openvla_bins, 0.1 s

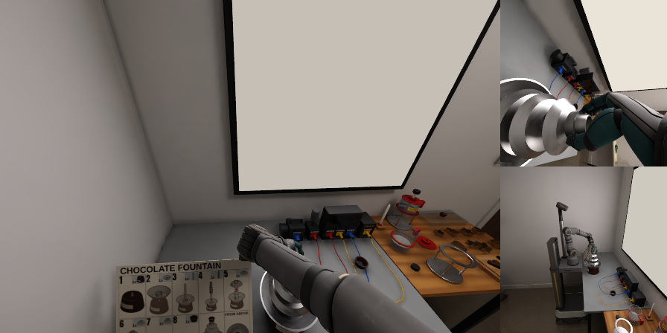R 133 297 498, 42 89 20, 52 -41 75, 40, tips 14 18 105, 19 68 106, 3 73 105. Base. Camera 783, 0 -88 -47

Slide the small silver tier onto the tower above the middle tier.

128 130 129 128 128 128 80 128 128 128 128 128 128 128 128 128 128 128 128
